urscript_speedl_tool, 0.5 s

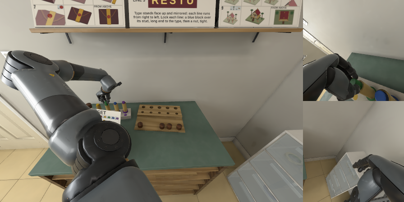R 515 204 55, 0 100 0, 79 0 61, 96, tips 17 -13 122, 29 106 123, 6 107 125, -18 107 121. L -348 473 619, -5 100 2, 88 5 -48, 13, tips 17 -34 123, 25 -62 124, 6 -64 124, -14 -43 56. Base. Head 52 37. Camera 635, 0 60 80, 100 0 0

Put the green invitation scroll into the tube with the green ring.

speedl(in_tool([0.000, 0.000, 0.000, 0.00, 0.00, 0.00]), a=5) # right
rq_move(0) # right
set_thumb([0.000, 0.000, 0.000]) # right
set_index([0.000, 0.000, 0.000]) # right
set_middle([0.000, 0.000, 0.000]) # right
set_ring([0.000, 0.000, 0.000]) # right
speedl(in_tool([0.000, 0.002, 0.025, 0.00, 0.00, 0.00]), a=5) # left
rq_move(198) # left
set_thumb([-0.003, 0.036, 0.009]) # left
set_index([0.001, -0.023, 0.004]) # left
set_middle([0.000, -0.024, 0.006]) # left
set_ring([0.000, 0.001, 0.002]) # left
set_base([0.000, 0.000, 0.000])
set_head([0.00, 0.00])
